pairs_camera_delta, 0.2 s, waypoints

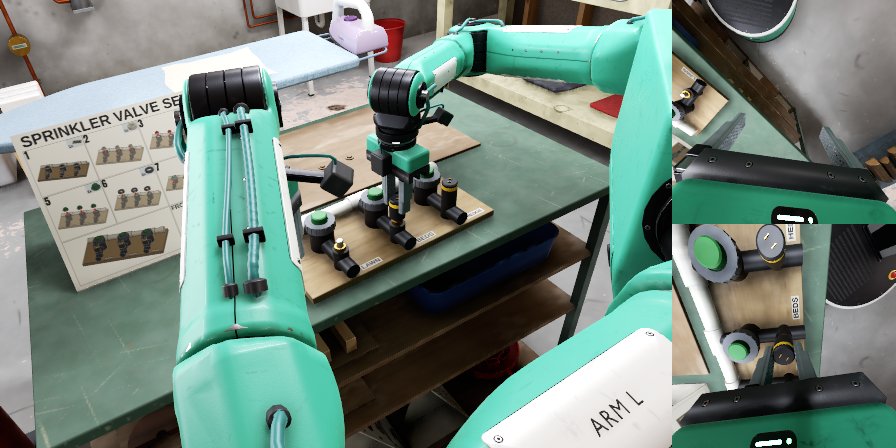R 110 -40 901, 8 79 61, 58 46 -67, 29. L -73 65 568, 9 79 61, -38 59 -71, 110. Base. Camera 629, -8 -79 -61

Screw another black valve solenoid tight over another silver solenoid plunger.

R: position x=+0 y=+4 z=+3 grip=-8 | L: position x=+0 y=+0 z=+0 rotation rx=+0.0 ry=+0.0 rz=+0.1 | base forward=+0 left=+0 turn_left=+0.0
